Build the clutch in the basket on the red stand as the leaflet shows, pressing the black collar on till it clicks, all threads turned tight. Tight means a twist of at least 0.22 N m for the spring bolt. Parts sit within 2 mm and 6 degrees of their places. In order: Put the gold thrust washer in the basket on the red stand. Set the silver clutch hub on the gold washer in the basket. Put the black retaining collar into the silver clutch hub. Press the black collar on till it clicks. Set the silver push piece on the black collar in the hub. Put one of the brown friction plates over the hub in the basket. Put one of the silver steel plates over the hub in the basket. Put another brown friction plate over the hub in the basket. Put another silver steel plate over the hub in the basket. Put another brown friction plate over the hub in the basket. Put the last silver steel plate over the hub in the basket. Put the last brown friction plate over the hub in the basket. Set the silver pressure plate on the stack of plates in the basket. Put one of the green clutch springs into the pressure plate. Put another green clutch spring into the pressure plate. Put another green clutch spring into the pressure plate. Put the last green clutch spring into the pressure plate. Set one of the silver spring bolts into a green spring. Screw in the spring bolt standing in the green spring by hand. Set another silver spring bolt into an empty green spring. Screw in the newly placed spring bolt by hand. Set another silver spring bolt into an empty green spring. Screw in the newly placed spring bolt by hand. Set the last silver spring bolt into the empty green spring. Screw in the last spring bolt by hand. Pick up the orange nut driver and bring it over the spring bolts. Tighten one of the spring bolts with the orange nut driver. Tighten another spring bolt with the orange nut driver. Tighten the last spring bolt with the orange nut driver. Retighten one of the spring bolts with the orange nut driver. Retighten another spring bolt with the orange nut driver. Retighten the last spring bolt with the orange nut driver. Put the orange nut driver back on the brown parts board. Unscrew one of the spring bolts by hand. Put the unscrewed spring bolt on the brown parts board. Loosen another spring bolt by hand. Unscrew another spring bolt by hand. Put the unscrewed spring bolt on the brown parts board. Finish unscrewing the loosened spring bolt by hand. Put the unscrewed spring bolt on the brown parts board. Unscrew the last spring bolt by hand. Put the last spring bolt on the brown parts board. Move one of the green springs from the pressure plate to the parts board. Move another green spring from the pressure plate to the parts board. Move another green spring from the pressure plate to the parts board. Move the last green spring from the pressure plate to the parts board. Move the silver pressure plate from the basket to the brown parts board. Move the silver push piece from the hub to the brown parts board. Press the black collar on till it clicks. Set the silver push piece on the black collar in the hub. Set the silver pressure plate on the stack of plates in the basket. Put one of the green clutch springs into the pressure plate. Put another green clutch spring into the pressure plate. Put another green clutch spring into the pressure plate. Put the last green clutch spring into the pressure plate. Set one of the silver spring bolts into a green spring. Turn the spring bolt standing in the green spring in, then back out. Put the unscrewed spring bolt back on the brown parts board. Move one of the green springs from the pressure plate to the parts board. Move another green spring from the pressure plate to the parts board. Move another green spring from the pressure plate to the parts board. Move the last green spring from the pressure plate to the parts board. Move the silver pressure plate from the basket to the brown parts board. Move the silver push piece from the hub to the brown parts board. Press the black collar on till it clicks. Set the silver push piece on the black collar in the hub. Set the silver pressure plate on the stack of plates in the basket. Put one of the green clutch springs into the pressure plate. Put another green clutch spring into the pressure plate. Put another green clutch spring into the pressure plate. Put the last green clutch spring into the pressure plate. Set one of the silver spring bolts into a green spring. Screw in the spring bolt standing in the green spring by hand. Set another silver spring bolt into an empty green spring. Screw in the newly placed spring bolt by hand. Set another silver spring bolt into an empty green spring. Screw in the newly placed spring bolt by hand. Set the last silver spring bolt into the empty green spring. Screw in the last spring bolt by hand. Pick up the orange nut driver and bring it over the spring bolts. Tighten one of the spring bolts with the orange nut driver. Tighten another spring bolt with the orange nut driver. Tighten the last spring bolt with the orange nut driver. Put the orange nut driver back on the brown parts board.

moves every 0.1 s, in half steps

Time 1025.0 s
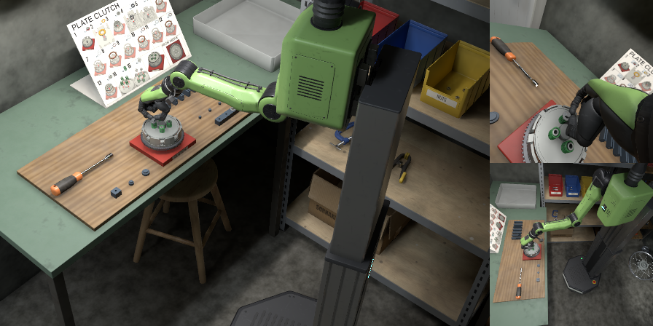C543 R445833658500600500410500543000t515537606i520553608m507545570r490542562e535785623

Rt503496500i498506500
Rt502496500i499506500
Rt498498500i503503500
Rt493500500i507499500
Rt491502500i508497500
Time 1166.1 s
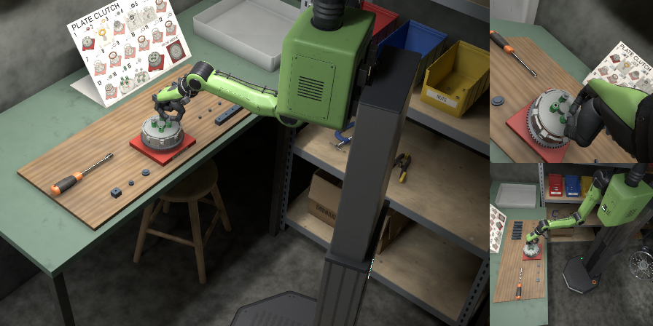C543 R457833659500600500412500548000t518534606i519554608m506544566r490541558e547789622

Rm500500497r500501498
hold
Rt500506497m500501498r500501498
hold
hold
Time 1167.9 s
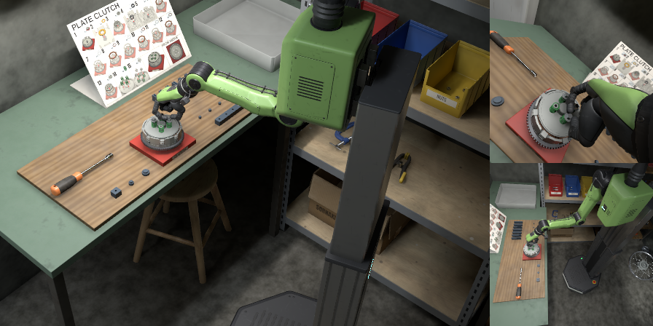C543 R456833659500600500412500548000t511537606i526552608m506545568r490541561e547789622

Rr500500501
hold
Rt507506497m500500501
Ri495494495
Rt508506496
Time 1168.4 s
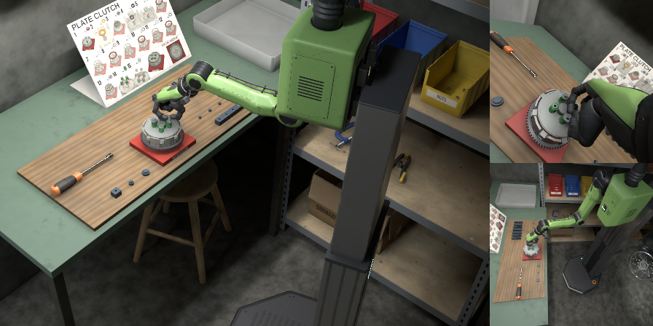C543 R456833659500600500412500548000t513536607i523553608m506545569r490541562e547789622

hold
Rt508507496i498494496
hold
Rt504498500i498502500
Rt505497500i499506501
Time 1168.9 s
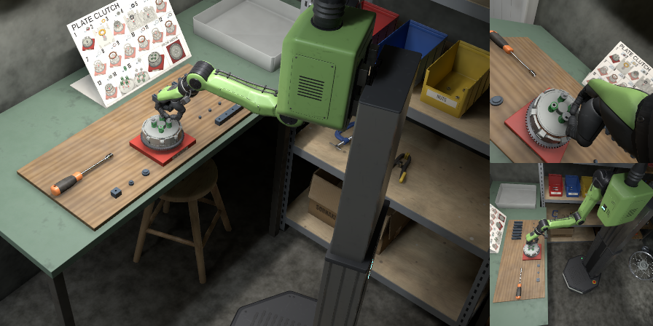C543 R457833659500600500412500548000t516535606i519553607m506545569r490541562e547789622

Rt505496500i499507501
Rt500498500i501505501
Rt494499500i505501500
Rt491501500i508498500
Rt492502500i507497500
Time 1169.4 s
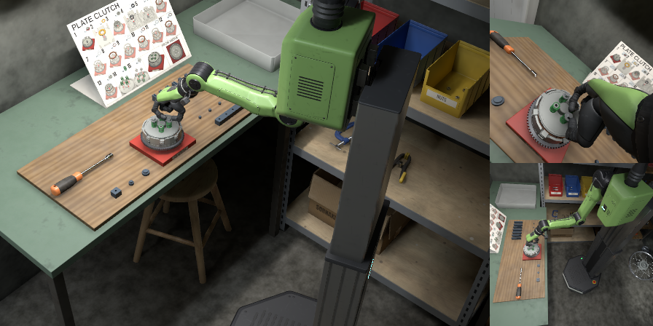C543 R457833659500600500412500548003t512533606i525558608m506545569r490541562e547789622

Rt496503499i503495499
Rt502506499i498493498
Rt505509498i495491497
Rt506507499
Rt506506498
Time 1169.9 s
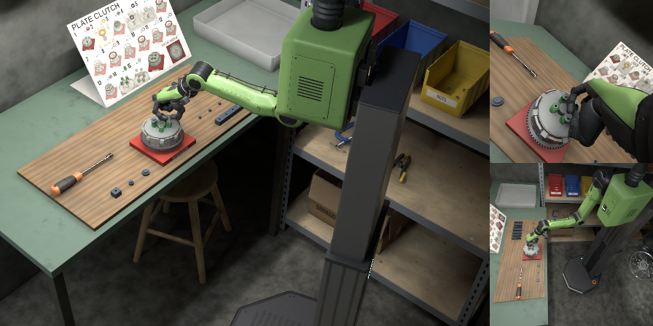C543 R456833659500600500412500548000t511537607i525553608m506545569r490541562e547789622

Ri496494496
Rt507506497
Rt507506496
Rt507506496i497494496
hold
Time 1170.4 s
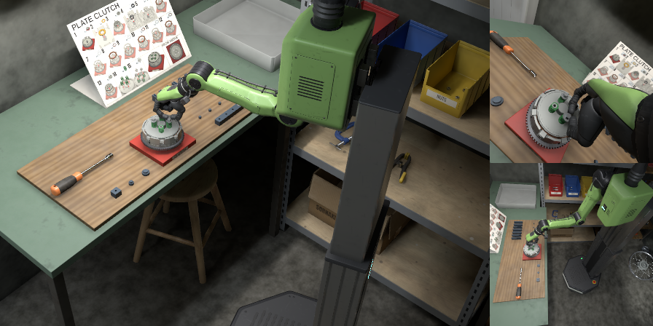C543 R457833659500600500412500548000t514536606i522553608m506545569r490541562e547789622

Rt507507496
hold
Rt504498500i498501500
Rt505497500i498504500
Rt505496500i498506500
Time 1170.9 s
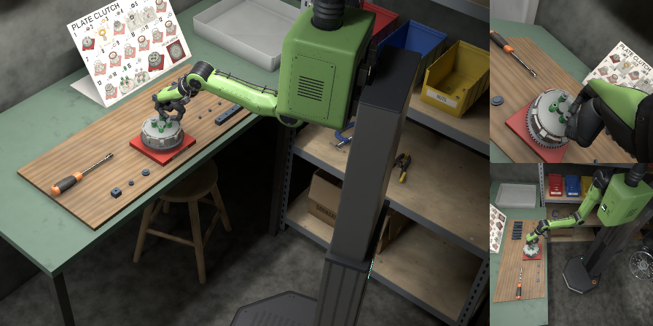C543 R457833659500600500412500548001t518534606i519555608m506545569r490541562e547789622

Rt503498499i500505500
Rt496499500i503502500
Rt492501500i507499500
Rt490502500i508497500
R500500500t494503500i505496500
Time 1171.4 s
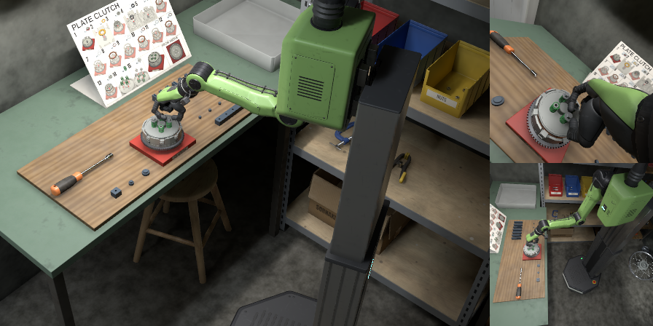C543 R457833659500600500412500548002t510534606i526556608m506545569r490541562e547789622

Rt500504499i500495499
Rt505508498i496492497
Rt506509498i495491497
Rt506506499i496493497
Rt506506498
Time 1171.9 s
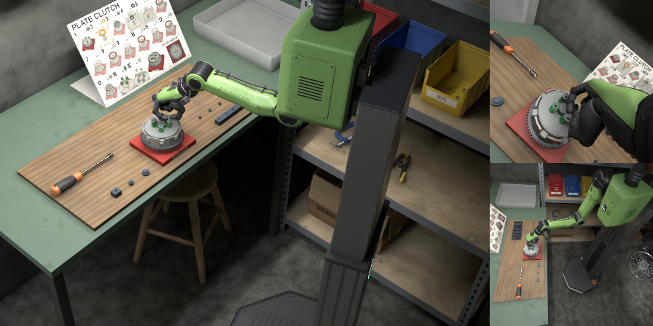C543 R456833659500600500412500548000t512537607i526552608m506545569r490541562e547789622

Rt506506497
Rt507506496i495494495
hold
Rt508506496
Ri498493496
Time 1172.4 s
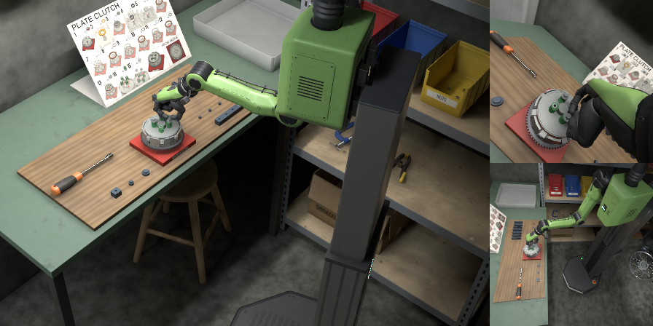C543 R456833659500600500412500548000t514535607i521553608m506545569r490541562e547789622

Rt507508496
Ri500494497
Rt504499499i500503500
Rt504497499i499506500
Ri499506500
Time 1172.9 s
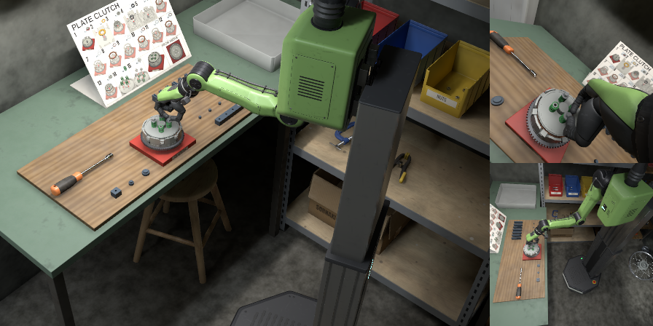C543 R457833659500600500412500548002t519533606i519556607m506545569r490541562e547789622

Rt498498500i501504501
Rt494500500i506501500
R500500502t490501500i508498500
Rt492503500i506497500
Rt497504500i502495499
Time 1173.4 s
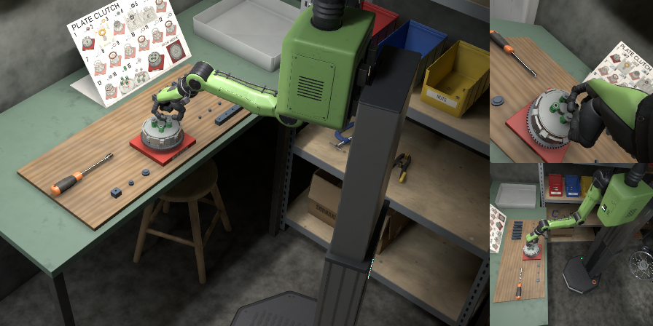C543 R456833659500600500412500548002t509534606i527556608m506545569r490541562e547789622

Rt503507499i497493498
Rt506509498i495491497
Rt506506498
hold
Rt507506497
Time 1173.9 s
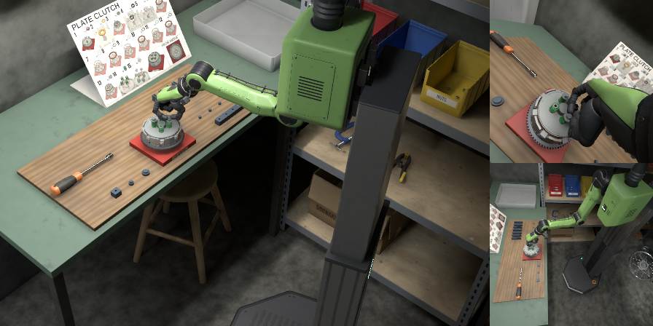C543 R456833659500600500412500548000t512536607i524553608m506545569r490541562e547789622

hold
Rt507506496i497494495
Rt507507496
Ri497494496
Rt506508495i497493496
